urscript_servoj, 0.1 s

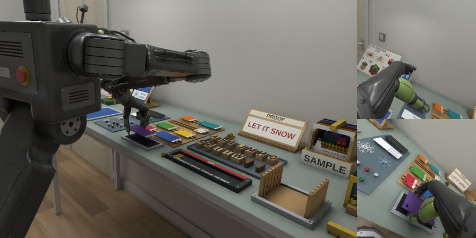R joints 84 20 -108 132 -137 104 -51, 350 -57 873, 1 -1 -100, 96 -27 1, 52, tips 15 13 125, 23 80 125, 7 80 125, -10 42 57, -22 41 52. L joints 42 29 -8 135 34 -88 79, 495 152 1175, 51 -69 -51, -86 -43 -26, 96, tips 15 12 123, 21 -106 124, 4 -106 125, -13 -107 122, -28 -104 102. Torso joints 411. Base. Camera -461 -714 1229, 83 48 -30, 51 -86 4
servoj([1.4587, 0.3557, -1.8895, 2.3012, -2.3980, 1.8101, -0.8938]) # right
rq_move(116) # right
set_thumb([0.015, 0.013, 0.125]) # right
set_index([0.023, 0.080, 0.125]) # right
set_middle([0.007, 0.080, 0.125]) # right
set_ring([-0.010, 0.042, 0.057]) # right
set_little([-0.022, 0.041, 0.052]) # right
servoj([0.7362, 0.4988, -0.1416, 2.3480, 0.5987, -1.5381, 1.3748]) # left
rq_move(0) # left
set_thumb([0.015, 0.012, 0.123]) # left
set_index([0.021, -0.106, 0.124]) # left
set_middle([0.004, -0.106, 0.125]) # left
set_ring([-0.013, -0.107, 0.122]) # left
set_little([-0.028, -0.104, 0.102]) # left
set_torso([0.411])
set_base([0.000, 0.000, 0.0000])

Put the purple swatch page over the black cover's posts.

servoj([1.4667, 0.3390, -1.9049, 2.2871, -2.3885, 1.8030, -0.8856]) # right
rq_move(156) # right
set_thumb([0.015, 0.021, 0.124]) # right
set_index([0.023, 0.076, 0.125]) # right
set_middle([0.007, 0.076, 0.125]) # right
set_ring([-0.010, 0.043, 0.057]) # right
set_little([-0.021, 0.041, 0.052]) # right
servoj([0.7350, 0.4990, -0.1412, 2.3480, 0.5987, -1.5372, 1.3745]) # left
